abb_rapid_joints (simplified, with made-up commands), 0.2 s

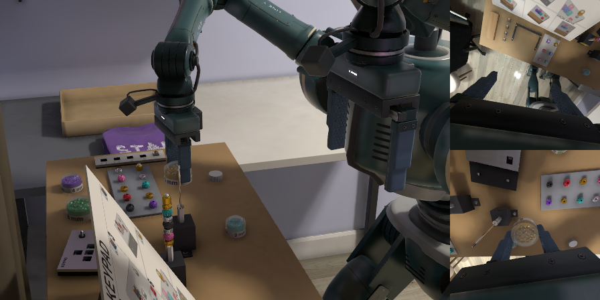R joints 131 36 -126 108 -60 72 -125, 426 -160 118, 0 2 -100, 3 -100 -2, 49. L joints -17 128 51 99 132 -108 38, 351 301 328, 0 0 -100, 0 -100 0, 110. Torso joints 317. Base. Camera 763 872 654, -35 -84 -42, -92 39 0
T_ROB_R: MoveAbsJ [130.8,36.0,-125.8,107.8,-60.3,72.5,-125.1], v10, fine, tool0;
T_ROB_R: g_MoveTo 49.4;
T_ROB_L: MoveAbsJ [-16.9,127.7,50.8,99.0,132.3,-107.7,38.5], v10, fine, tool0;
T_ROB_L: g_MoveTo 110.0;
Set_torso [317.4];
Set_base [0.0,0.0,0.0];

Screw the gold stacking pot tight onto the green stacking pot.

T_ROB_R: MoveAbsJ [127.0,37.5,-126.0,98.1,-62.4,75.9,-132.1], v300, fine, tool0;
T_ROB_R: g_MoveTo 41.0;
T_ROB_L: MoveAbsJ [-16.9,127.8,50.8,98.9,132.4,-107.8,38.4], v10, fine, tool0;
